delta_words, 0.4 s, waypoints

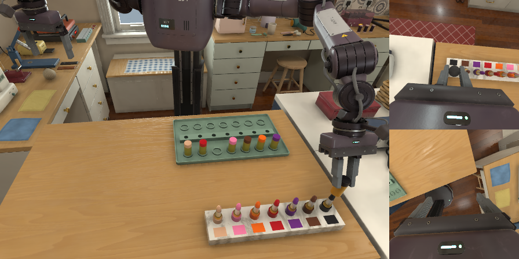R -443 317 718, 0 100 0, -98 0 18, 110. L 367 468 345, 6 88 -48, -99 0 -12, 25. Base. Camera 1500, 1 66 75, 100 -1 0

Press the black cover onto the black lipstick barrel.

R right 0 L left 1 down 8 away 2 tipnear 2 close 23 B500500500
